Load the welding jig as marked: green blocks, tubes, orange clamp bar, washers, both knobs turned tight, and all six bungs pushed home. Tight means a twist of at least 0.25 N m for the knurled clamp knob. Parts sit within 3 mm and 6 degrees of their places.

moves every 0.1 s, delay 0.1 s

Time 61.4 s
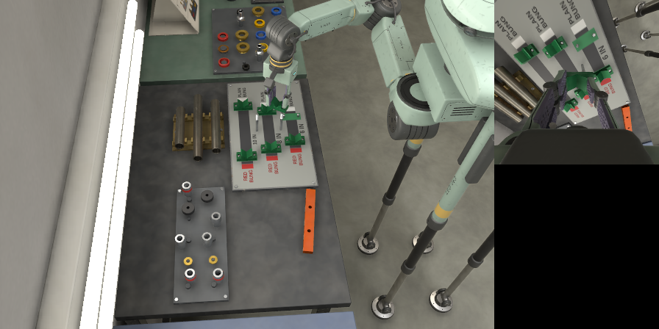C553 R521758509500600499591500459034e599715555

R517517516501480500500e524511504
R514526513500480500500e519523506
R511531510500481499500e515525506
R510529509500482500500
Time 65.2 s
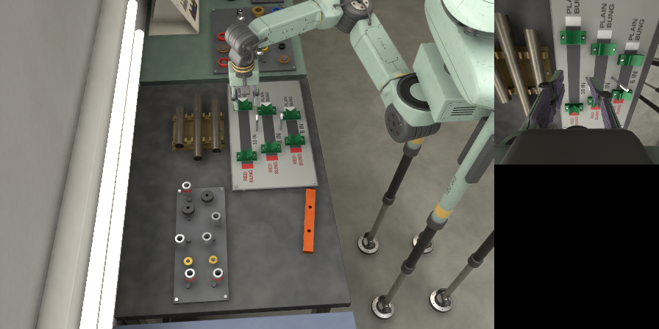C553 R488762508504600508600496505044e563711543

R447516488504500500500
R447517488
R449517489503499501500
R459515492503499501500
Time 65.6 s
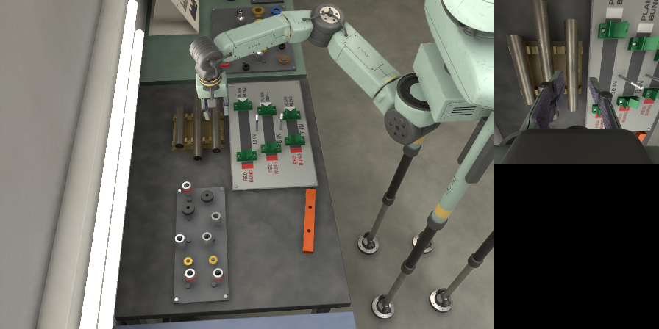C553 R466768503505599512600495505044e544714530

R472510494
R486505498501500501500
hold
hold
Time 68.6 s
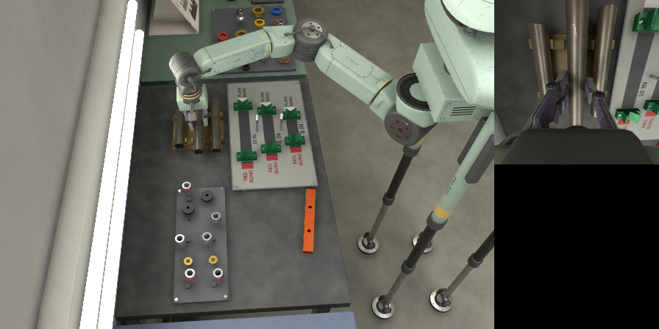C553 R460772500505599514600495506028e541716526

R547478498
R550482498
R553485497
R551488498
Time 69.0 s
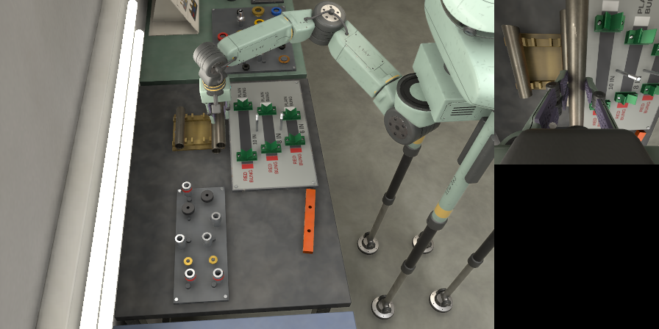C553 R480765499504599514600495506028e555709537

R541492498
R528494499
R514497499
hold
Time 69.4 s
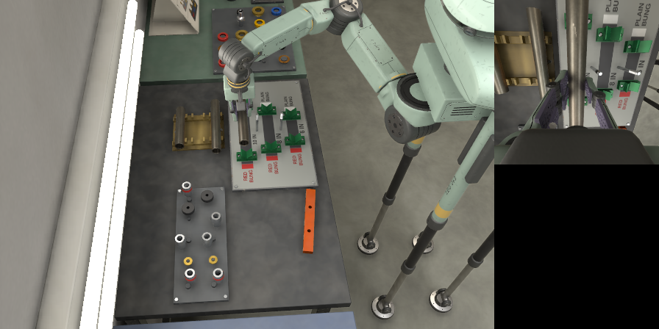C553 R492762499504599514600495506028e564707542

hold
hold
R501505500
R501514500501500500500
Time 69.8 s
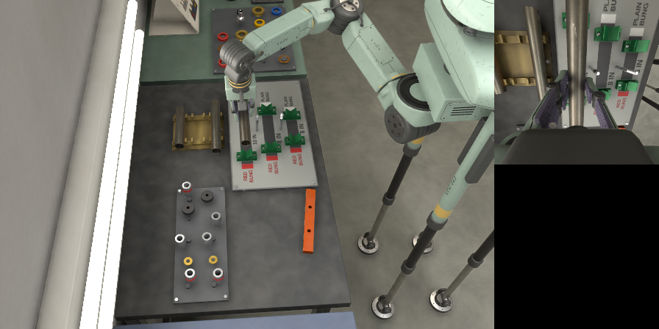C553 R493763499505599514600494506028e564707542

R501524500
R501530500
R502528500
R501523500
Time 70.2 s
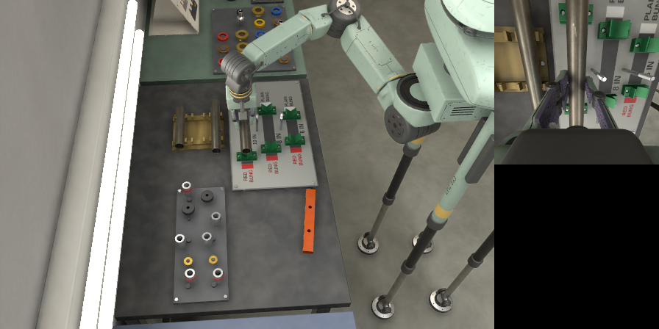C553 R493775499505599515600494506028e563713544

R501513500
R501507499
hold
R500500500
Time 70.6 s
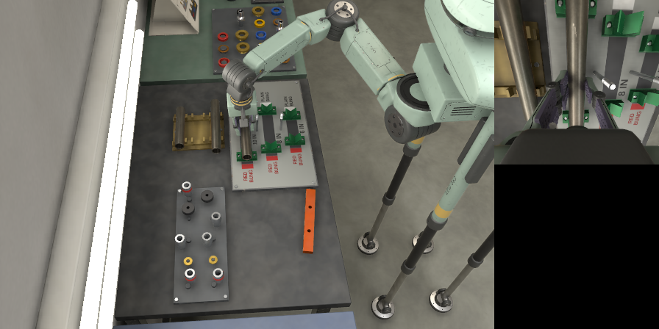C553 R493779499505599515600494506028e563714544

R500500500501500499500
hold
hold
R500500500500500500510
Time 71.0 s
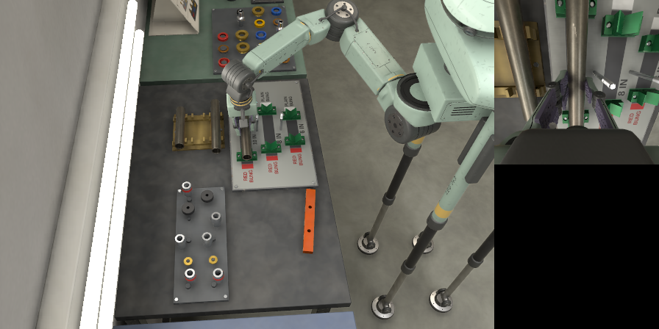C553 R493779499506599515600493506028e562714544

R500500500500500500506
R500499500
R500497500
R499491499
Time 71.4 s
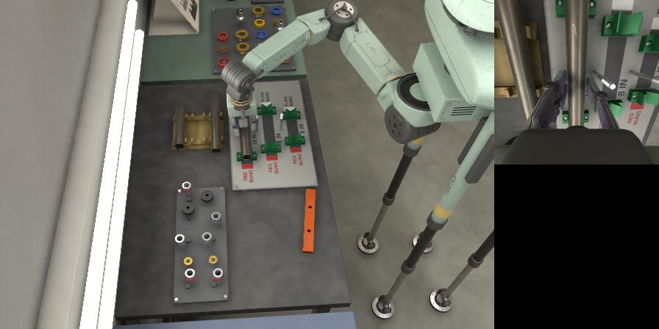C553 R493779499506599515600493506034e562714544

R499484500
R499473500
R498464500
R494462500500500501500
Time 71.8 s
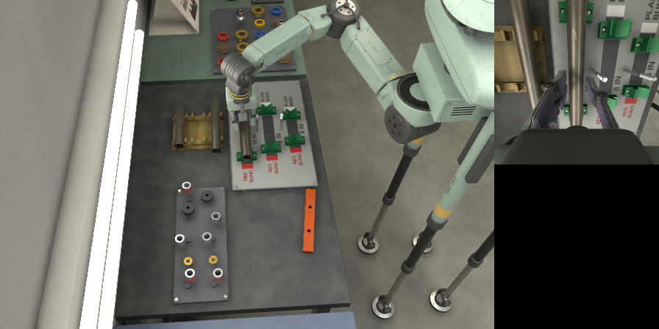C553 R493769499505599515600494506034e563709542

R490469501500500503510
R479488503500500506500
R468506504499500509500
R461521505499500512500
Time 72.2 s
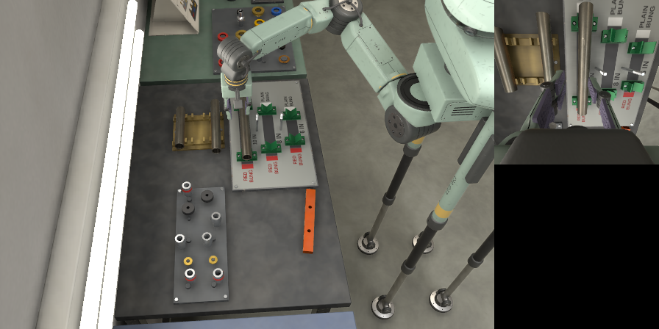C553 R485762499498599514600501506044e561708541

R461525505499500513500
R469521504499499511500
R478515503500499507500
R489508502500500504500
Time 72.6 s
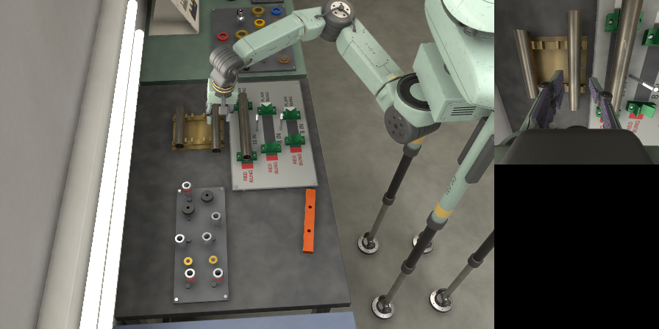C553 R472770501484598513599515506044e558713541

R496504500
hold
hold
R500510500500500501500
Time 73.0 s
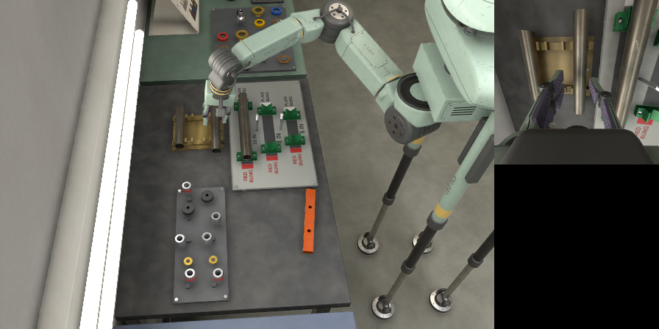C553 R471771501483598513598516506044e558714541

R500520500
R500526500500500501500
R500525500499500501460
R500517500500500501460
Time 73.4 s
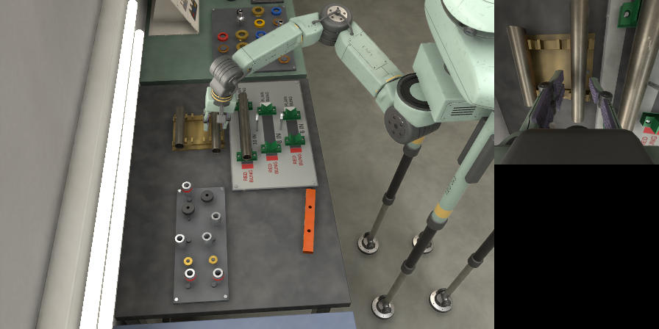C553 R471781501481597513598518506043e558718542

R500507500500500500460
R500502500500500500462
hold
hold
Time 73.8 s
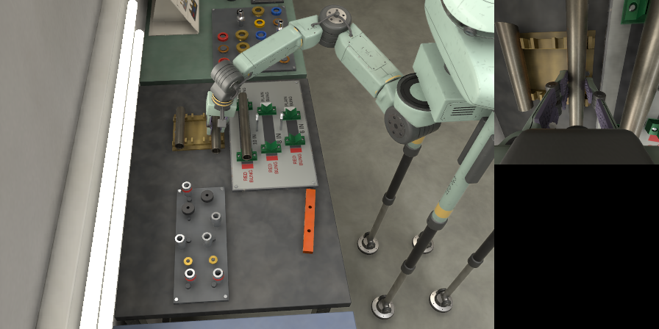C553 R471782501481597513598518506028e558719543

hold
hold
R500494500
R501486500
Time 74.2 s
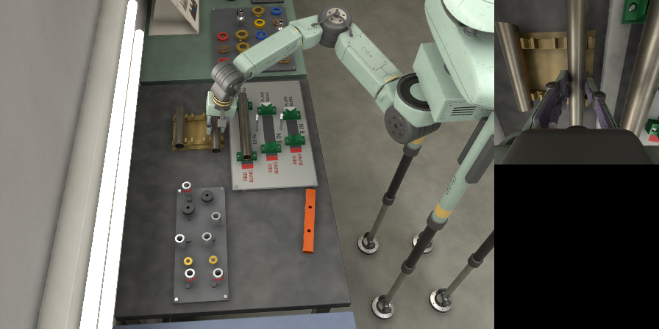C553 R471782501482597513598518506028e558719543

R502474500
R508467500
R520464499
R533468498
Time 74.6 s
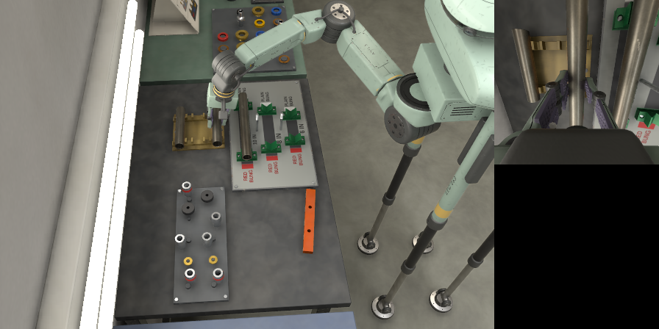C553 R475771501481597512598518506028e562713543

R543472499e532487512
R547476499
R549482499
R552489498
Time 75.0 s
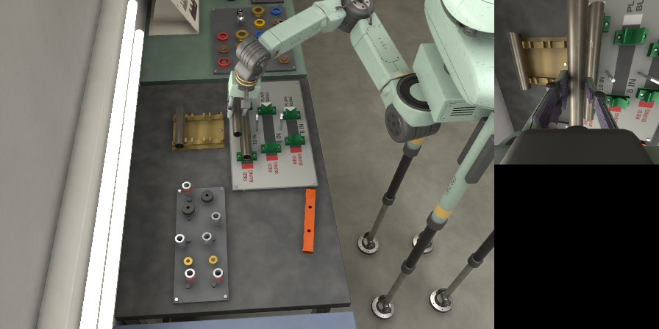C553 R493761501481597513598519506028e576708548

R553497498
R551502499
R540504499
R529504499
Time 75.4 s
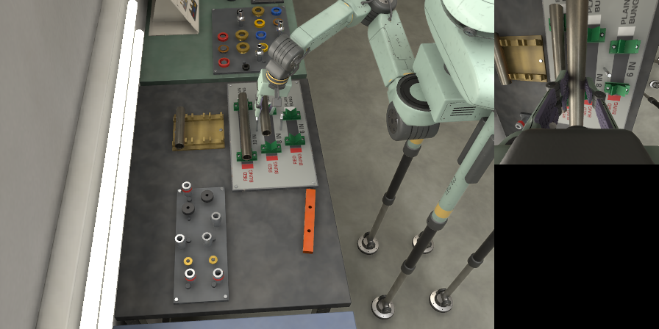C553 R513761500481597513598519506028e592708552

R515503499
R505501500501500500500
hold
hold
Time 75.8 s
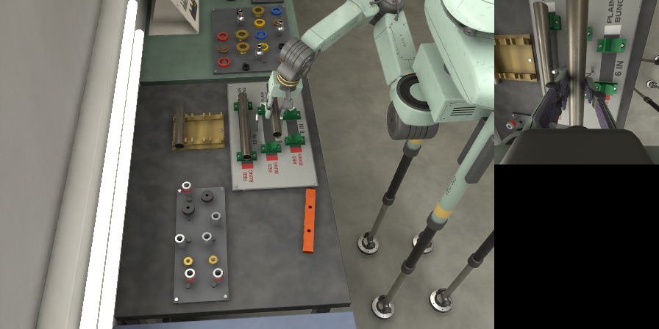C553 R516762500481597513598518506028e594709553

R499506500
R497514500
R495524500
R494529500
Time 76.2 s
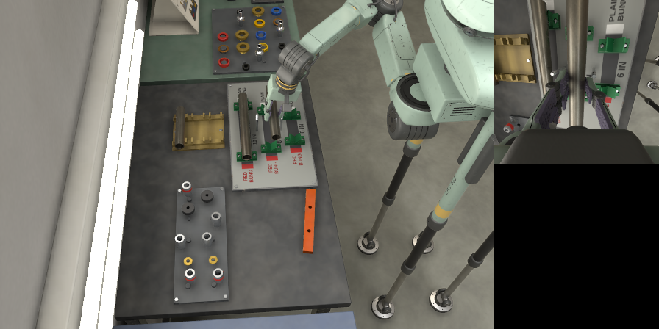C553 R515768500481597513598518506028e593711553

R495529500
R496522499
R498514499
R499508499
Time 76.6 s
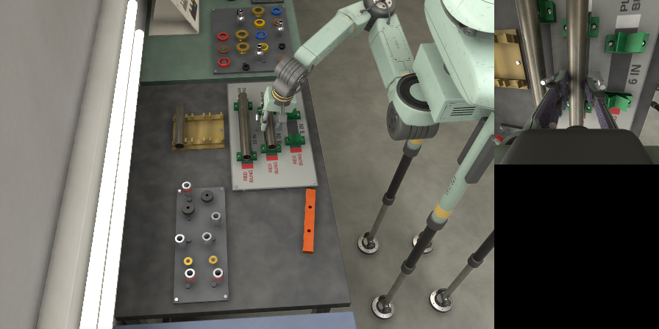C553 R513778500481597513598518506028e590715554

R500503500
hold
hold
R500501500500500500510
R500500500500500500506
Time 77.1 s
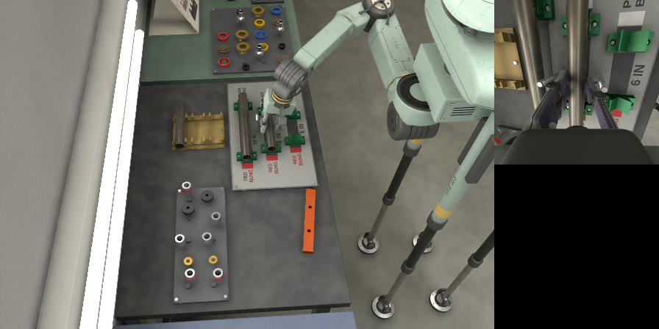C553 R513779500481597513598519506028e590715554

R500498500
R501495500
R502489500
R504481500
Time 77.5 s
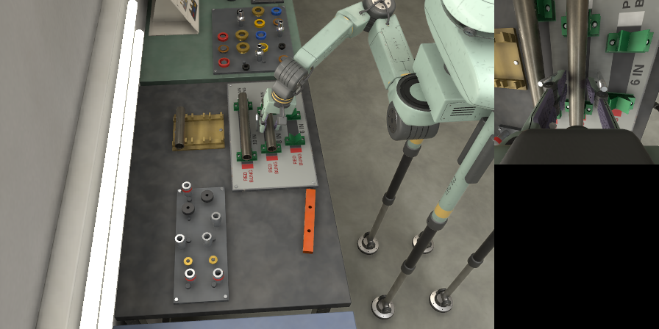C553 R513778500481597513598519506035e591715554

R506467501
R507456501
R503455500
R495460501500500499509
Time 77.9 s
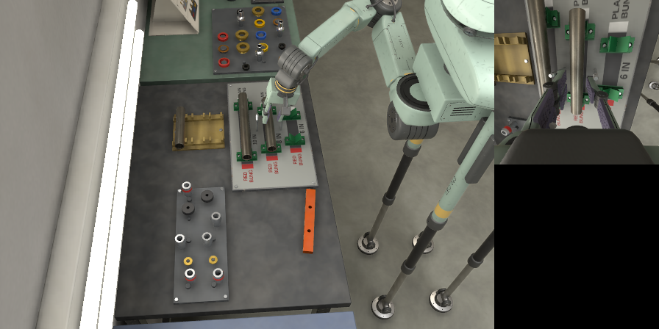C553 R516764500480597513598519506035e594708553

R476476500
R458493500
R448504499
R444507500
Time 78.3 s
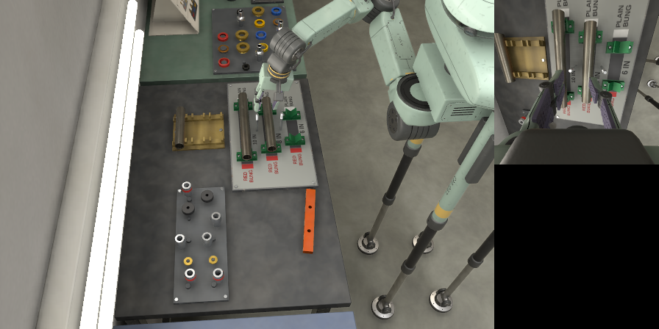C553 R504755500482597513598518506043e583705549

R443509499
R443511499
R443513499
R444514500500500501500
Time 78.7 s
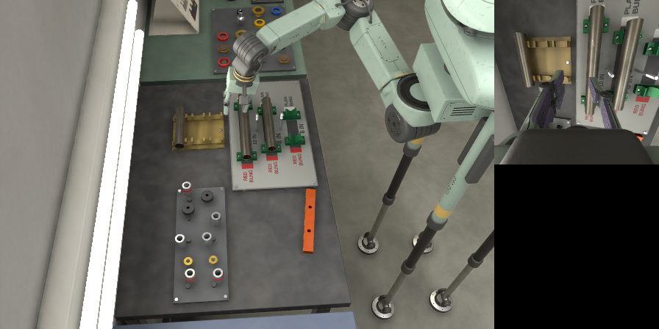C553 R481759500482598513598517506043e564707542

R445515500
R445516500
R445517500
R447518500
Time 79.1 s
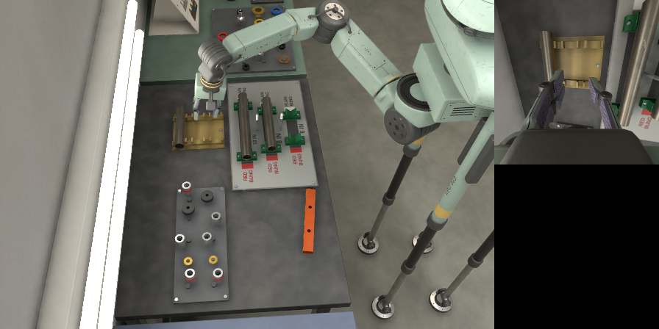C553 R459765500482598513598517506043e547713532

R459515500
R472511500
R485506500500500501500
hold
